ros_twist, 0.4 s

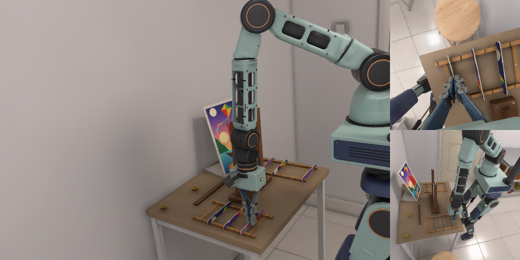R 337 217 28, 0 0 -100, 100 1 0, 1. Base. Camera -227 1105 703, 61 -72 -32, -78 -61 -12

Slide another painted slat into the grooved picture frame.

twist: {linear: {x: -0.001, y: -0.001, z: 0.052}, angular: {x: 0.00, y: 0.00, z: 0.00}}
gripper: {position: 0.000}
cmd_vel: {linear: {x: 0.000, y: 0.000}, angular: {z: 0.000}}
